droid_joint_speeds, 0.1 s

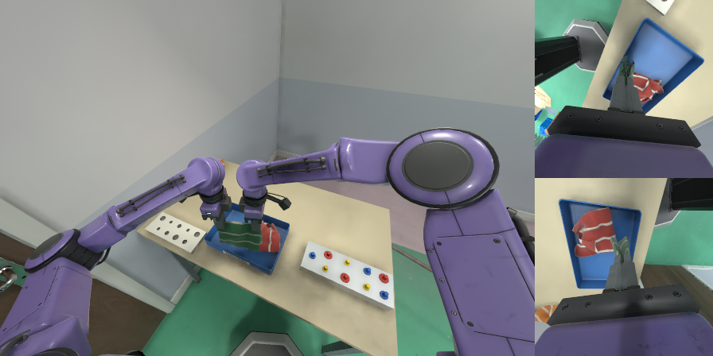R joints 126 -5 49 87 -17 -71 -7, 440 56 1017, -11 1 -99, -99 6 11, 4. L joints 63 47 119 112 -47 -135 18, 443 174 1017, -11 -3 -99, 99 -5 -11, 3. Torso joints 816. Base. Head 3 44. Camera 133 3 1536, 72 4 -70, 5 -100 0

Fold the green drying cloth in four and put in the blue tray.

[-0.02, 0.01, 0.00, -0.02, -0.01, -0.02, -0.04, 0.99, 0.01, -0.02, -0.01, -0.02, 0.00, -0.01, 0.01, 0.98, 0.000, 0.015, 0.000, 0.62, 0.00, 0.00]
